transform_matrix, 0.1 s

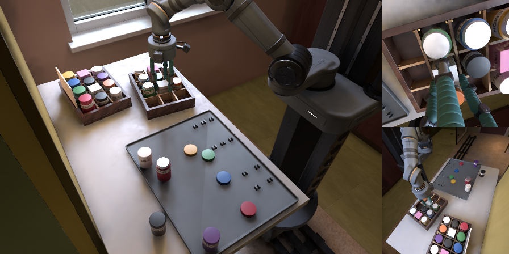R 438 -370 66, 2 1 -100, 33 -94 0, 50. Camera 853 464 779, -38 -58 -72, -84 53 2
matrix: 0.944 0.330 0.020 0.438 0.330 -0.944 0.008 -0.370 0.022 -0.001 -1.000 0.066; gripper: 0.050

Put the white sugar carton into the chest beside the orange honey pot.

matrix: 0.938 0.347 0.020 0.437 0.347 -0.938 0.008 -0.369 0.022 -0.001 -1.000 0.067; gripper: 0.046
